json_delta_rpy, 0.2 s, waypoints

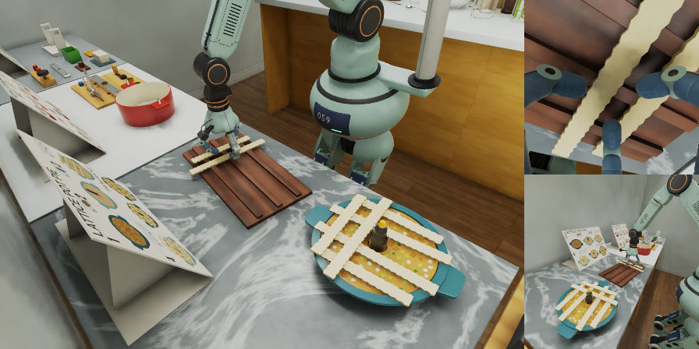R 435 -91 33, -1 0 -100, -15 -99 0, 45, tips 0 -31 133, 27 15 133, -26 15 132. Base. Camera 872 581 597, -49 -59 -64, -73 68 -7

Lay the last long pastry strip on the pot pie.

{"arm": {"position": {"x": 0.9, "y": 0.7, "z": -6.1}, "thumb": {"thumb_x": 0.0, "thumb_y": -0.3, "thumb_z": -0.3}, "index": {"index_x": -0.7, "index_y": -0.2, "index_z": -0.1}, "middle": {"middle_x": -0.9, "middle_y": -0.2, "middle_z": 0.0}}, "base": {"forward": -0.2, "left": -0.2, "turn_left": 0.0}}
